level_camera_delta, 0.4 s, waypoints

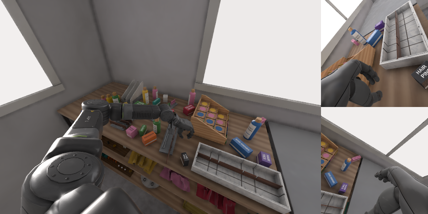R 505 195 227, 0 100 0, 67 0 74, 96, tips 15 -12 123, 21 106 124, 4 106 125, -13 107 122, -28 104 102. L 141 562 461, 9 99 6, -99 9 -5, 21, tips 15 -29 125, 23 -65 126, 6 -65 126, -10 -40 66, -22 -39 60. Base. Head 42 36. Camera 642, -1 60 80, 100 1 0

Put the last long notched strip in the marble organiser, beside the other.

R500500500 L437504546493540499501t500500500i500500500m500500499r500500500l500500500 B500500500
